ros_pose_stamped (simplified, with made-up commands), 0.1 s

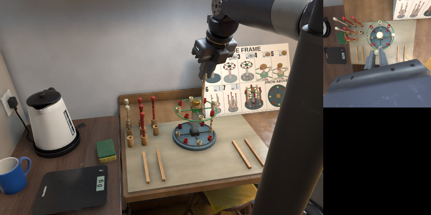R 438 231 308, 29 19 -94, 53 -85 -1, 14. Base. Camera -265 261 623, 84 13 -53, 14 -99 -2
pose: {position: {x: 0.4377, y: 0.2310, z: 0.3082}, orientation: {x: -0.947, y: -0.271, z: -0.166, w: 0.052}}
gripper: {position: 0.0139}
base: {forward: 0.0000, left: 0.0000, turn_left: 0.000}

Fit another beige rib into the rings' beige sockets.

pose: {position: {x: 0.4375, y: 0.2306, z: 0.2918}, orientation: {x: -0.947, y: -0.271, z: -0.166, w: 0.052}}
gripper: {position: 0.0000}
